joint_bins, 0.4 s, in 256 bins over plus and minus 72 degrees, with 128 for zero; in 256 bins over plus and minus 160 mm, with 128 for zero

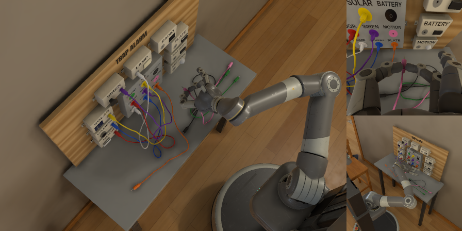R joints 62 75 114 130 94 -96 11, 638 49 170, 81 1 -58, 2 -100 2, 5, tips 0 -16 159, 30 94 177, 0 13 160, -30 94 177. Torso joints 502. Base. Camera 234 574 1490, 26 -28 -92, -70 -71 3

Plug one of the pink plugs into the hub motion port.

112 136 121 109 113 137 113 0 128 128 128 128 128 128 128 128 128 128 128 128 129 128 128 128
